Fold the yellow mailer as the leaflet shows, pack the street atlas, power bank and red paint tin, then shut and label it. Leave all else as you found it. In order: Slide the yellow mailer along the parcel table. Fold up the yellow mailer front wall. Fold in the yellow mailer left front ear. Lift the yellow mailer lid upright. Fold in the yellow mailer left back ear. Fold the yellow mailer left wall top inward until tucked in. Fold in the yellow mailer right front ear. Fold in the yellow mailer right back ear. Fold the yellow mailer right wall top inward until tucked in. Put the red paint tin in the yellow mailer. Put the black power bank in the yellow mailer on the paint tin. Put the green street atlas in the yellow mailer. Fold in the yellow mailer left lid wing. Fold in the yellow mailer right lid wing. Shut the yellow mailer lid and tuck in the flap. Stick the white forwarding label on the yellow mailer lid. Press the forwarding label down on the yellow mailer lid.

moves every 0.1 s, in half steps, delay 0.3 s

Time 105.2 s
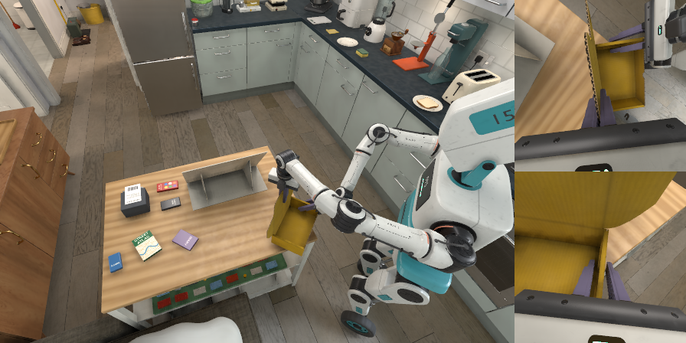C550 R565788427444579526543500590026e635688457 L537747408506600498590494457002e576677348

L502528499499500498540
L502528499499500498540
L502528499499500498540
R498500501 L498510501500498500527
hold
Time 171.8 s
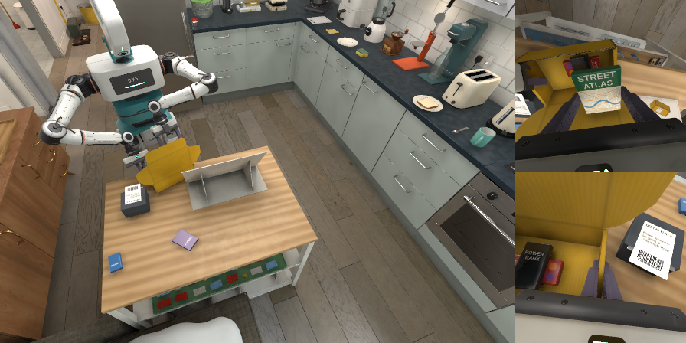C550 R362787457540578451424498435009e285693452 L394762492528591469575500566089e441686548

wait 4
L501498498
hold
hold
hold
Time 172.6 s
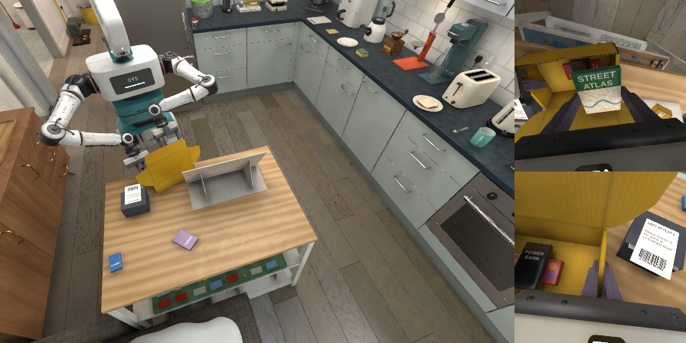C550 R362788457540578452424499435009e283695452 L394765492528591468575500566089e440689547

R497506500499500502525
hold
hold
hold
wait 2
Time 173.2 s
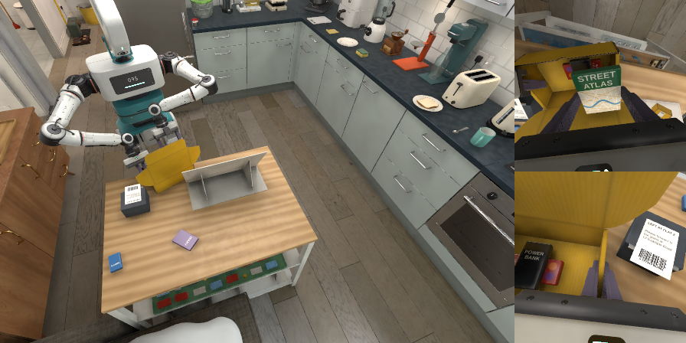C550 R361788457540578452424499435014e283695452 L394765492528591468575500566089e440689547

R493478510503500502500
R481438523507500505500
R476410527510494507500e462430495 Le500502500
R477406523510484507500e447416499 Le500500500
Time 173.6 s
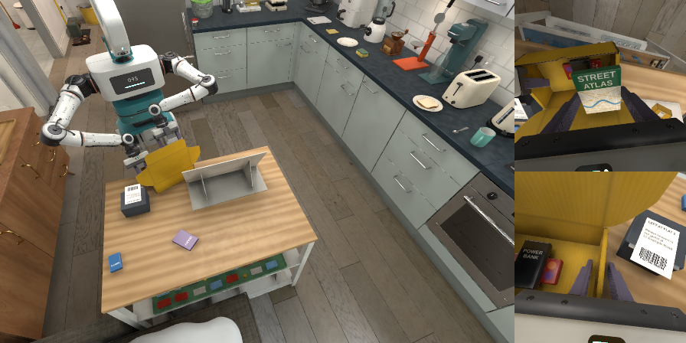C550 R361789457539578452424498435034e284696452 L394765492528591468575500566089e440689547

R485418511507470507500e429430507 L490510483
R493440495505456506500e411460516 L470532452500502500500
R499458484502448504500e410476520 L463556445
R501466481502446501500e421480523 L475576463
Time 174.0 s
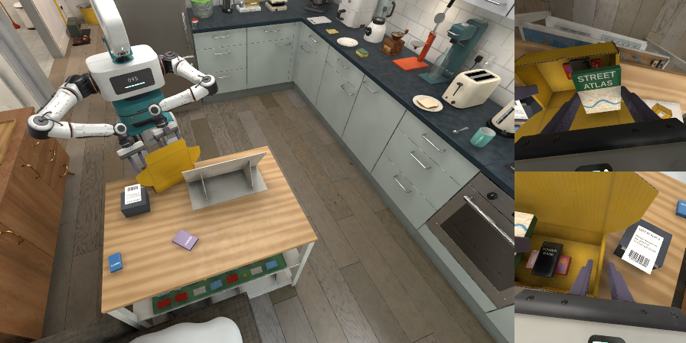C550 R357772462539582459428500431034e276683451 L394765492528591468575500566089e440689547

R503466482500446503500e436486521 L489574485
R503466482500446503500e453492518 L497556498
R503466482499446502500 L500532500
R501466481500444500500 L500512500
